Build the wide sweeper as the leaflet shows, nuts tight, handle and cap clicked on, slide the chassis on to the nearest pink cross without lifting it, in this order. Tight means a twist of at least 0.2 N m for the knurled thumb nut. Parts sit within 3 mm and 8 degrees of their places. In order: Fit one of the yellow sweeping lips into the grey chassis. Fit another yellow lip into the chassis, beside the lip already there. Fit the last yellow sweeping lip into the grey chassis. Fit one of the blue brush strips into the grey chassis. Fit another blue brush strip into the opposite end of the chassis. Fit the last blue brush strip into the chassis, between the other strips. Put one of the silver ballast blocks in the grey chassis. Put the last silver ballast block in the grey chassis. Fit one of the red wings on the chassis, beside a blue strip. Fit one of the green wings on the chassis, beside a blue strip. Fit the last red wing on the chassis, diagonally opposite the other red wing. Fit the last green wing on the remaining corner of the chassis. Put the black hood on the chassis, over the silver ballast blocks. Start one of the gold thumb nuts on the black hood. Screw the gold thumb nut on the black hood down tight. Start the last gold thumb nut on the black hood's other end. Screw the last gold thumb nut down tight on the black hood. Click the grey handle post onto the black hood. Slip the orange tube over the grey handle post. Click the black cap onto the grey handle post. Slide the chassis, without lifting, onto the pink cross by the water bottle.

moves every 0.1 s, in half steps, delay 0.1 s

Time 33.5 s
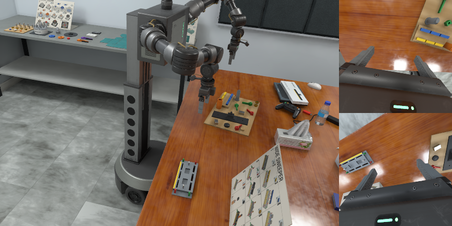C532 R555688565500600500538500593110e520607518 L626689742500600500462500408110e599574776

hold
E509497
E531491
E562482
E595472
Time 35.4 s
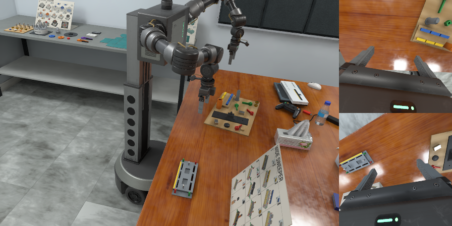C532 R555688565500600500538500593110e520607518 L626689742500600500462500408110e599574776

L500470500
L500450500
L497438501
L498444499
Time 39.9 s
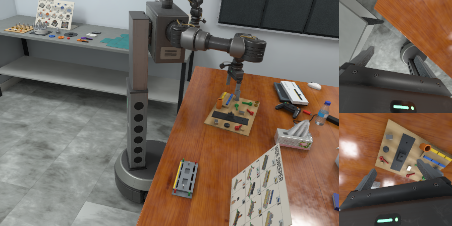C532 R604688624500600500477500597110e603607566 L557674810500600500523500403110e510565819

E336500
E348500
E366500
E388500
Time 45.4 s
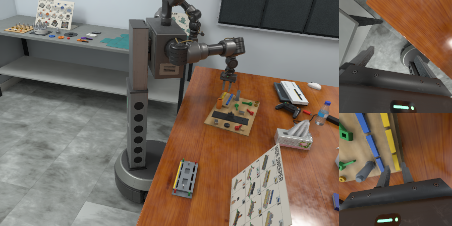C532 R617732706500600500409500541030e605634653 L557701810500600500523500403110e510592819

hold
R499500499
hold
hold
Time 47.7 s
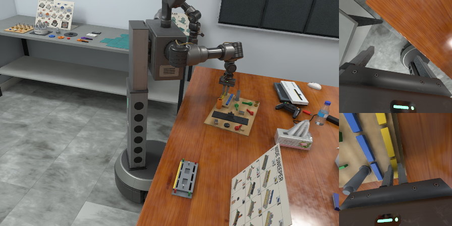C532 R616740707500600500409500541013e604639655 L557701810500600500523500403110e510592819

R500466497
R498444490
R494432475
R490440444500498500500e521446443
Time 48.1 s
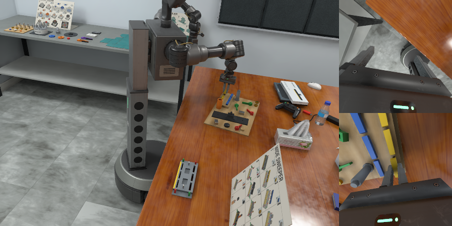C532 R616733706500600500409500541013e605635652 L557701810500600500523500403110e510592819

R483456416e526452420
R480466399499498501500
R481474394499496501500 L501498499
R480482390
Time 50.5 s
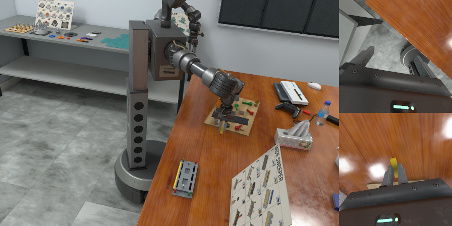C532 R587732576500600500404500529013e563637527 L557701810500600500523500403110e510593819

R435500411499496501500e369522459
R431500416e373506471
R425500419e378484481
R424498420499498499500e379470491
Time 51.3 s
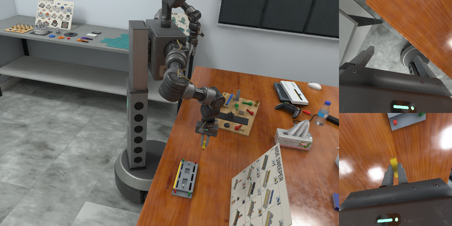C532 R557731539500600500403500525013e507636517 L557701810500600500523500403110e510592819

R424484423e405482525
R424488423500498500500e416488528
R426496424e427490528
R434510433499498501500e447498521
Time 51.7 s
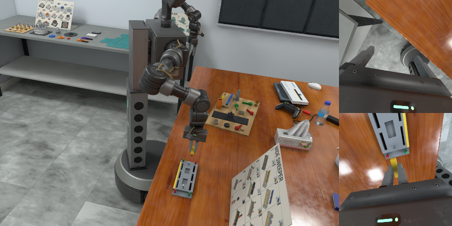C532 R539728520500600500403500523013e483631524 L557701810500600500523500403110e510592819

R447520445
R469530468499498501500
R488534486
R497522497
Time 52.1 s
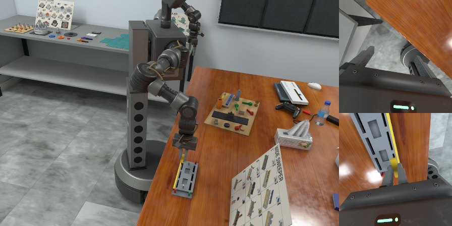C532 R529732511500600500402500522013e479632526 L557701810500600500523500403110e509593819

hold
hold
hold
R500500500
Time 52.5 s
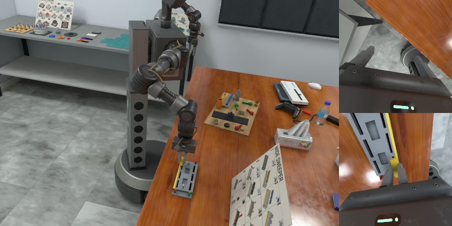C532 R529734510500600500402500522013e479634525 L557701810500600500523500403110e510593819

R503504500
R504508501
R504510504
R504510504
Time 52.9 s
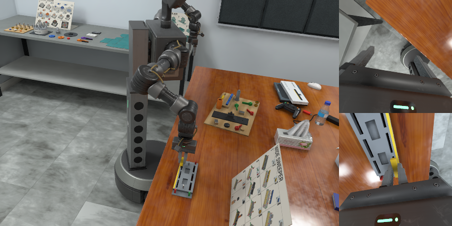C532 R529736511499600500402500522013e480635525 L557701810500600500523500403110e510593819

R504510501
R503512500
R500514500
R500514500
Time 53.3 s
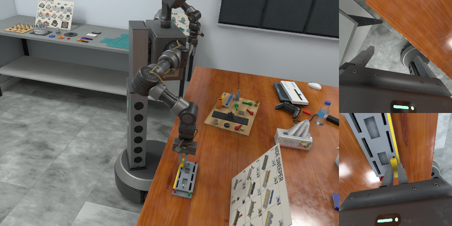C532 R530738511500600500402500522013e481636525 L557701810500600500523500403110e510593819

R500516500
R500518500
R500514500
hold
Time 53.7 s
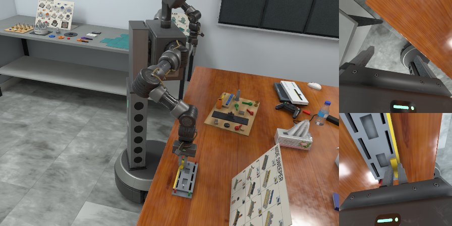C532 R530741511500600500402500522013e482638524 L557701810500600500523500403110e510593819

R500502500
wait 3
R500500500500500500511
hold
hold
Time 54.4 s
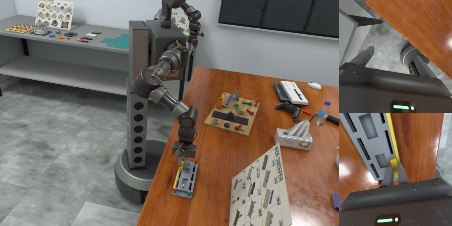C532 R530742511500600500402500522013e482638524 L557701810500600500523500403110e510593819

hold
R500498500
R500484500
R501468501e489486503
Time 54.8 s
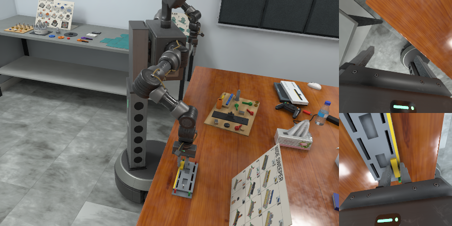C532 R530741511500600500402500522024e482637524 L557701810500600500523500403110e510593819

R504452507
R516448518
R534464537500502500500
R555488555500502500503
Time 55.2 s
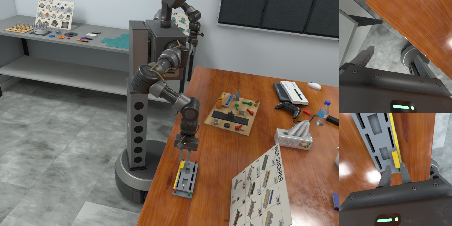C532 R534731515500600500403500522024e482633524 L557701810500600500523500403110e510593819

R569502567500502500500e554514477
R574510576e570522475
R576512577501504499500e584522475
R574510578e594518479
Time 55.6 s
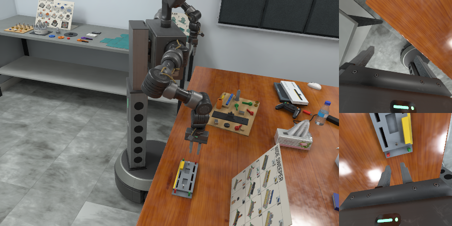C532 R547733529500600499403500523027e492635521 L557701809500600500523500403110e510592819

R575506578501504501500e607512480
R576504577e613514485
R577502578500502500500
R574500578500504500503
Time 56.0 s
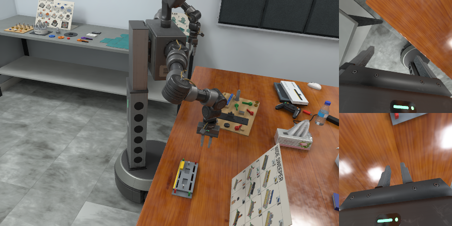C532 R563734545500600500403500526027e514639517 L557701810500600500523500403110e510592819

R570500577
R570498580501504499500
R568498583
R563500587500502500500
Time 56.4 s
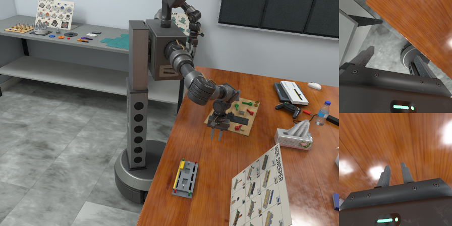C532 R581734564500600500404500529030e547640521 L557701810500600500523500403110e510592819

R557500592500504500500
R549500593
R544498599500502500500e612502565
R537498601500504500500e607502573
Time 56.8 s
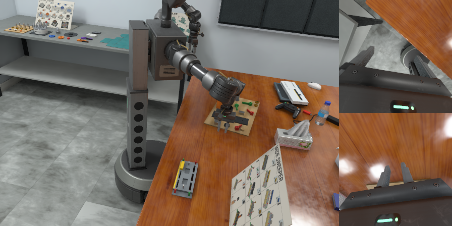C532 R591734582500600499405500531030e567641529 L557701810500600500523500403110e510592819

R529498604e601500582
R520498604501502501500e593494591
R517492604503504500500e585482596
R514486604e577482600
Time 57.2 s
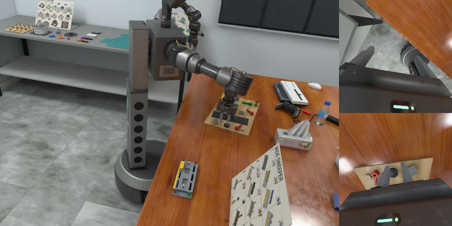C532 R597733607500600500406500534030e594640553 L557701810500600500523500403110e510592819

R512478604500502500500e571474605 Le499500499
R509472602500502500500e561460610
R510470603500504500500
R509474602
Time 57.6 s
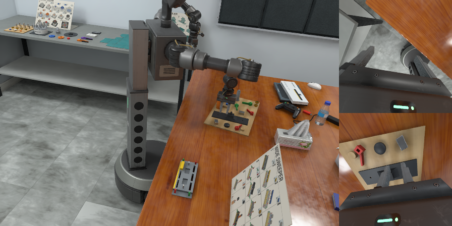C532 R599728630500600499407500536030e608633576 L557701810500600500523500403110e510592819

R510478603500502500500
R512482604500504500500
R509490607e519478608
R509496607503502500500e510470609
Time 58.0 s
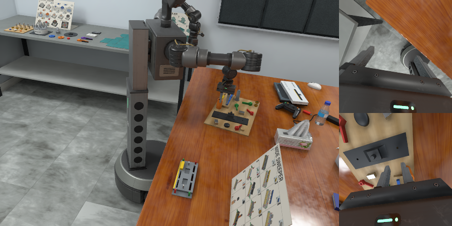C532 R601724650500600499408500538030e613631593 L557701810500600500523500403110e510592819

R510498606501502499500e505484606
R512502602500504500500e500502599
R508518587e497518585
R506530566e496522562
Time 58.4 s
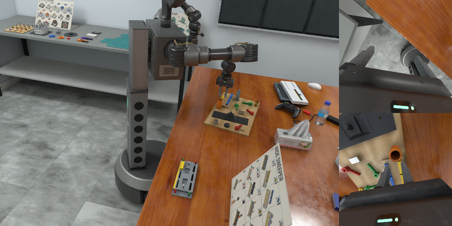C532 R604725674500600499408500540030e614629621 L557701810500600500523500403110e510592819

R504534537501502499500e498526534
R502532513
R501520501
R500508500
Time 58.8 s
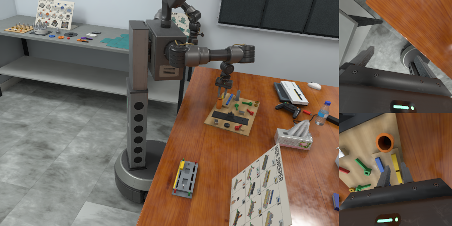C532 R604731679500600499409500541030e613633626 L557701810500600500523500403110e510592819

hold
hold
R500508497
R500518497
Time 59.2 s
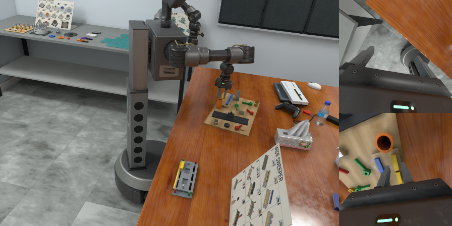C532 R604732679500600500409500541030e613635627 L557701810500600500523500403110e510592819

R500526500
R500528500
R500526500
R500522500
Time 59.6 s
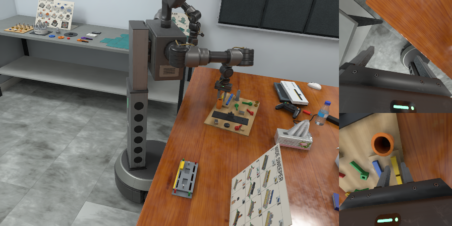C532 R604738679500600500409500541030e613638627 L557701810500600500523500403110e510592819

hold
hold
hold
R500500500500500500470
hold
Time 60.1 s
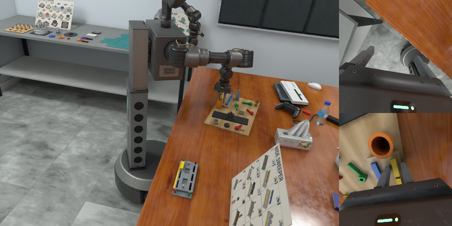C532 R604740679500600500409500541030e613640627 L557701810500600500523500403110e510592819

hold
hold
hold
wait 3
R499484499
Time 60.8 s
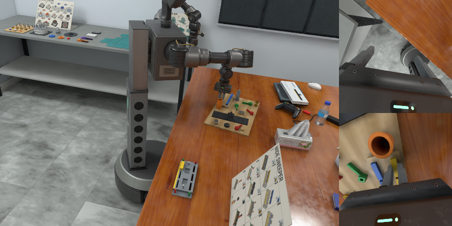C532 R604740679500600500409500541013e613640627 L557701810500600500523500403110e510592819

R499462499
R500436500
R500416497e500434489
R498422479e499436475
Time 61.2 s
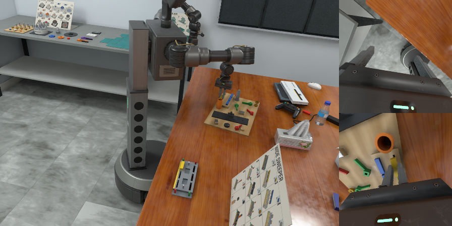C532 R604730679500600500409500541013e613635626 L557701810500600500523500403110e510592819

R496442458e501454455
R492470427500498500500e503472426
R490488403
R490500389500496503500
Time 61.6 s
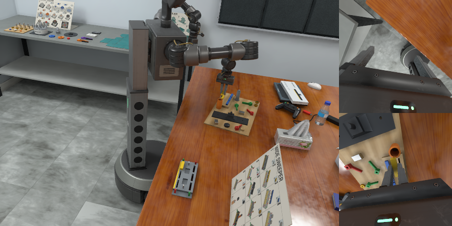C532 R603719668501600500408501540013e614624616 L557701810500600500523500403110e510592819

R490502389
R488510390499496501500
R488516390e480508396
R488526393499498499500e474514399
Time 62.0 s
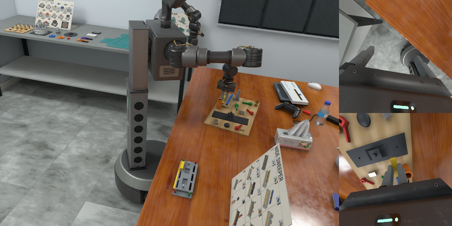C532 R600721641500600500407500538013e611626587 L557701810500600500523500403110e510592819

R491532396500498500500e467522398
R490534394500496500500
R488530393500496500500
R487526391
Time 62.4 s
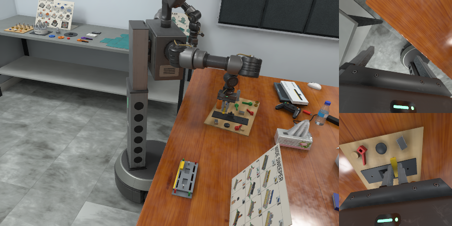C532 R598727621500600500407500535013e605629570 L557701810500600500523500403110e510592819

R487518389500498500500
R483514390499496499500
R478510392
R471506393500496500500
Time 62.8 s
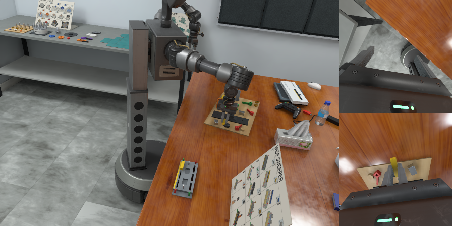C532 R595731597500600500406500533013e589634546 L557701810500600500523500403110e510592819

R466504396
R456502398497498500500
R450500398497498500500
R443500405500496500500
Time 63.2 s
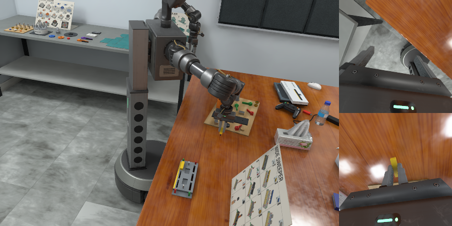C532 R585732572500600500405500531013e558638524 L557701810500600500523500403110e510592819

R439500410500496500500
R435500411e370512469
R432500411500498500500e375490478
R431498413500496500500e384474489
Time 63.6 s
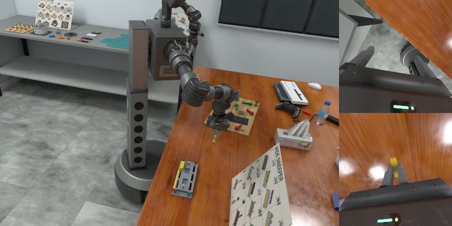C532 R572732553500600501404500529013e529640517 L557701809500600500523500403110e510592819

R429496412497496500500e388468499
R431488413499496499500e393466506
R432482414e396470512
R430480414500498500500e399480517
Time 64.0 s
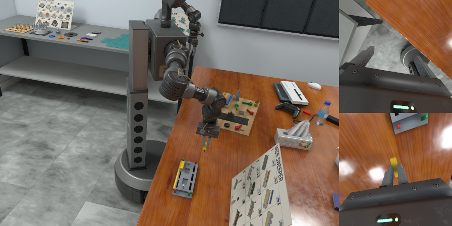C532 R558730536500600500404500526013e511635517 L557701810500600500523500403110e510592819

R431484416500498500500e413484520
R431490416499496501500e428486521
R431496413499496501500
R432502414
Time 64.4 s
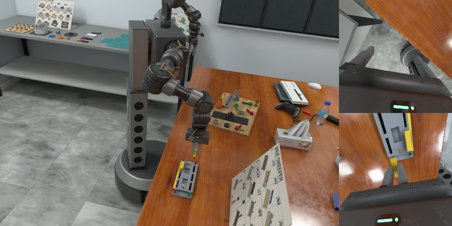C532 R542727515500600500403500524013e488630522 L557701810500600500523500403110e510593819

R430510414499498499500
R438522423499496499500
R450530436
R471534461e499520499
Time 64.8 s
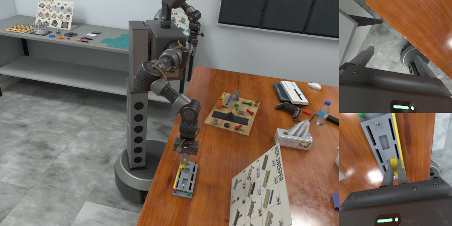C532 R528731499500600500402500522013e483630524 L557701810500600500523500403110e510593819

R488534483e503522497
R497522497e501518499
hold
hold
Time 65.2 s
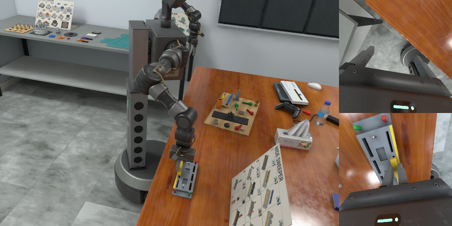C532 R527736496500600500402500522013e483633524 L557701809500600500523500403110e510592819

R500500500
hold
R500502500
R500506500500498500500
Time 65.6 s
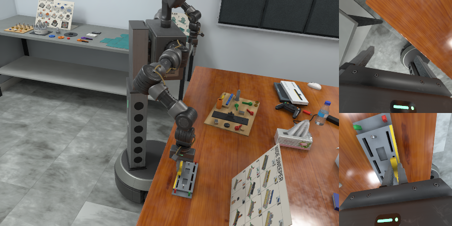C532 R527736496500600500402500522013e483633524 L557701809500600500523500403110e510592819

R501512501
R501516501
R501518499
R501520499
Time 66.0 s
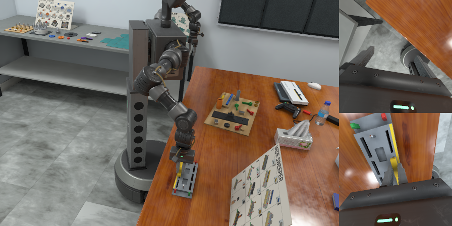C532 R527739496500600500402500521013e484635523 L557701810500600500523500403110e510592819

R500518500
R499512501
R500504500
hold
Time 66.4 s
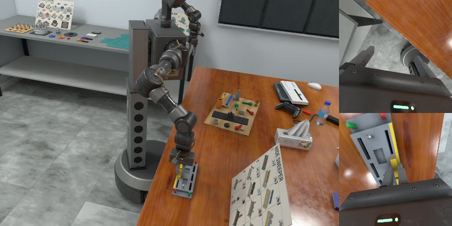C532 R527742497500600500402500521013e484636523 L557701810500600500523500403110e510592819

hold
R500502500
R500502500500500500511
hold
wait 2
